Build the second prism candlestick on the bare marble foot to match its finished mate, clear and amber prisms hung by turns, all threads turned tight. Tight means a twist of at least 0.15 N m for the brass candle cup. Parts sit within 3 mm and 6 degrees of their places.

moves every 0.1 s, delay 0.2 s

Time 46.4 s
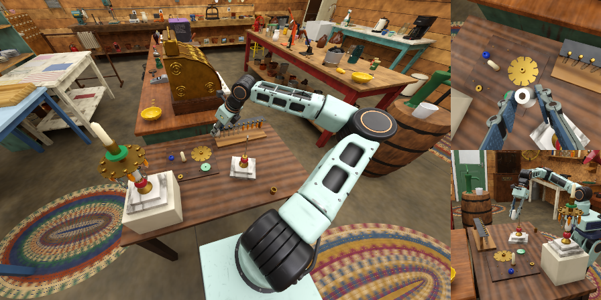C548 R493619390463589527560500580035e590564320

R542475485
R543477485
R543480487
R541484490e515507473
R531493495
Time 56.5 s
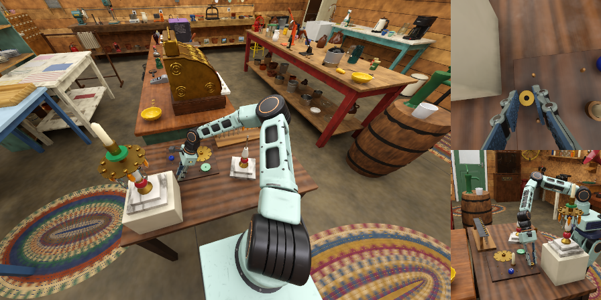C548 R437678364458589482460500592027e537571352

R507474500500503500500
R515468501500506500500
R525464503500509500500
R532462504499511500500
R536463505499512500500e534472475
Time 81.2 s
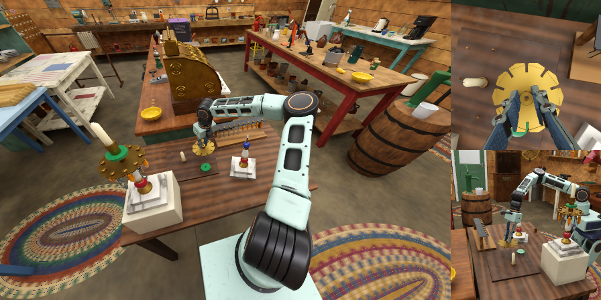C548 R471648397483596522577499564023e557562344

R524461474500507500500
R525462474499507500500
R525463475499507500500
R526463476499507500500e521478468
R528463476499507500500e523482467
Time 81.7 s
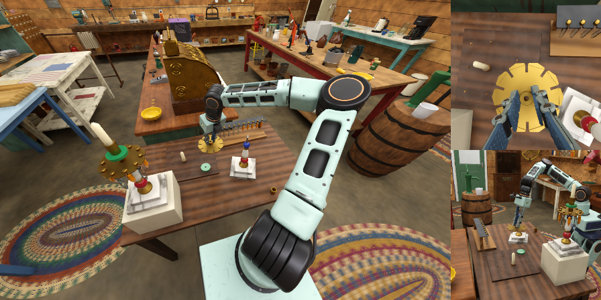C548 R483630384485596524584499554023e569545328

R530464477499506500500e522484465
R531467479500505500500e521487464
R532469483500505500500e521491465
R529476489499505500500e517496472
R522486496499503500500e511500483
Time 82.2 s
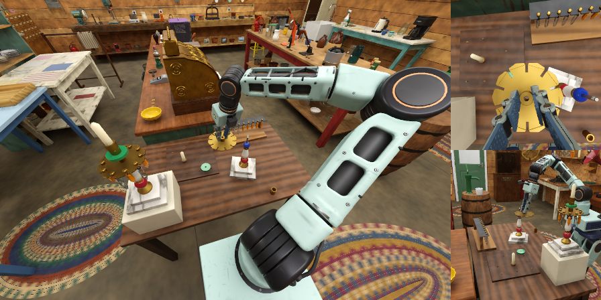C548 R501610372488596526590500543023e582537308

R514493501e507502492
R506497501
hold
hold
hold
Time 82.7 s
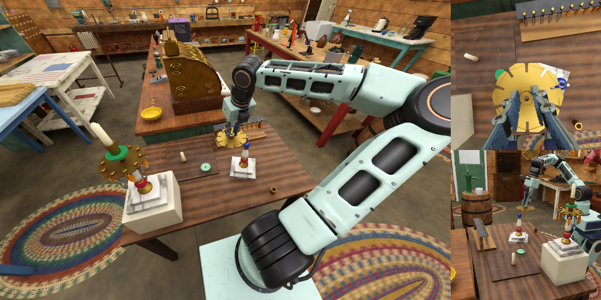C548 R506608371489596525591500542023e586538303

R506498503
R513498506
R520498508
R523497509
R524497510
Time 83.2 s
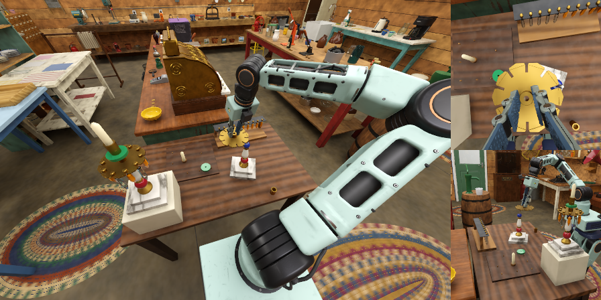C548 R511608374489596525591500542023e588539302

R524499510e509509495
R523501509e509510496
R521503509e508508496
R513506506e505505498
R505508502e502504500
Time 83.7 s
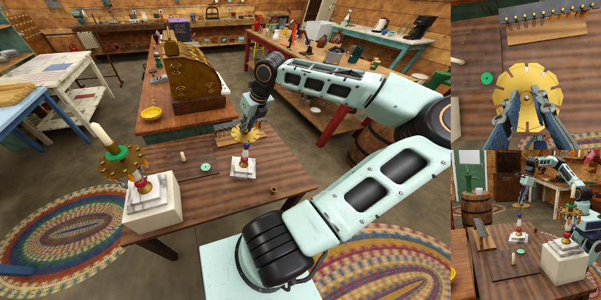C548 R525609380488596525591500542023e593544299

R501507501
R501506502
R501505501
R500504499
hold
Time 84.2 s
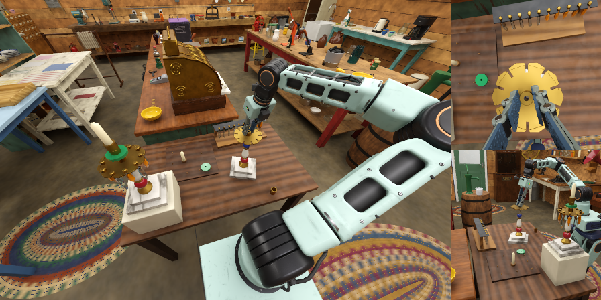C548 R525612380489596525591500542023e594546299

R500500500
hold
hold
R500504499
R500510499
